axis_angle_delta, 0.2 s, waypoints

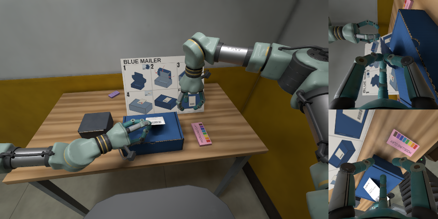R 562 -168 929, 4 0 -100, -100 -1 -4, 48, tips 0 -32 147, 28 16 147, -28 16 147. L 476 9 920, 51 -85 -13, -49 -17 -85, 0, tips 0 9 145, 6 -4 144, -6 -4 144. Base. Camera 110 -10 1323, 74 -9 -67, -12 -99 0

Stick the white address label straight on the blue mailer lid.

right position: 0.0 0.0 0.0; gripper: 4.8; thumb: 0.0 0.0 0.0; index: 0.0 0.0 0.0; middle: 0.0 0.0 0.0
left position: 0.2 -0.4 -1.1; rotation: -0.03 1.00 -0.02 5.2; thumb: 0.0 -0.5 -0.3; index: -0.6 0.4 -0.4; middle: 0.7 0.4 -0.4
base: 0.0 0.0 0.0
